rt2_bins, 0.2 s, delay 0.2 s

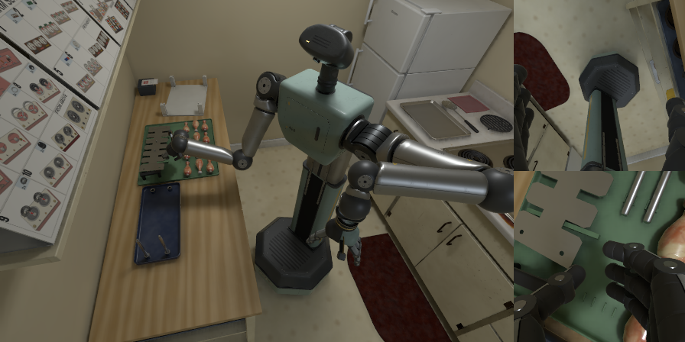R 438 -598 94, 10 -54 -84, -98 7 -16, 18, tips 0 -23 145, 23 12 147, 0 13 146, -23 13 146. L 354 342 331, 0 0 -100, 48 -88 0, 126, tips 0 76 145, 23 -74 147, 0 -74 147, -23 -74 147. Base. Camera 800 462 1106, -46 -49 -74, -74 67 1

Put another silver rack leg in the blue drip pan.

0 109 98 126 158 131 103 219 128 128 128 128 128 128 128 128 128 128 128 128 128 127 128 128 128 128 0 128 128 128 128 128 128 128 128 128 128 128 128 128 128 128
